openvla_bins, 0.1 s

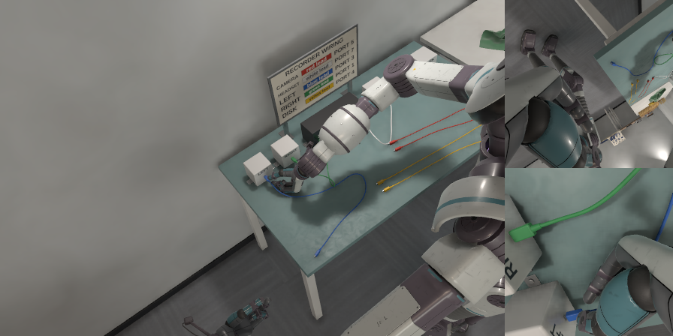R 87 52 1872, -84 3 54, 42 67 61, 3, tips 22 41 152, 24 74 154, 9 54 92. L 32 411 1395, 69 -71 -16, -50 -30 -82, 11, tips 21 -36 153, 23 -80 155, 9 -54 93. Base. Camera 1560, -19 -59 -79

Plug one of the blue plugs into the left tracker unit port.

126 128 128 128 128 128 9 128 128 128 128 128 128 128 128 128 128 128 128 128 128 128 23 128 128 128 128 128 128 128 128 128 128 128 128
